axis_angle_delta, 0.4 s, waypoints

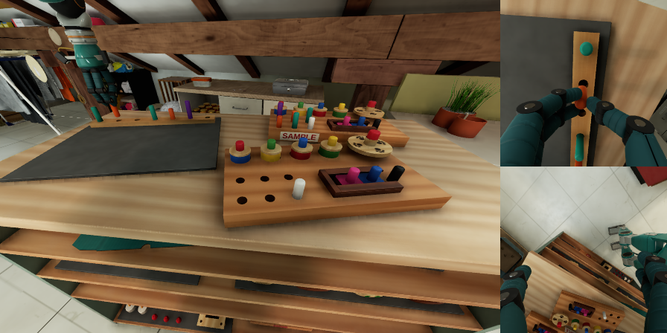R 360 -294 335, 0 0 -100, -98 21 0, 126, tips 0 -75 146, 12 74 147, -12 74 147. L 247 778 88, 0 0 -100, 62 79 0, 5, tips 0 11 145, 12 -10 146, -12 -12 146. Base. Head 46 36. Camera 169 63 238, 56 58 -59, 72 -70 0

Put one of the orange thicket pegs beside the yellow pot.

right position: 0.0 0.0 0.0
left position: 1.5 -7.6 3.2; rotation: -0.67 0.62 0.41 0.1; gripper: 0.0; thumb: 0.0 -0.8 -0.3; index: 0.0 0.7 -0.3; middle: 0.0 0.7 -0.3
base: 0.0 0.0 0.0
head: -0.1 0.0
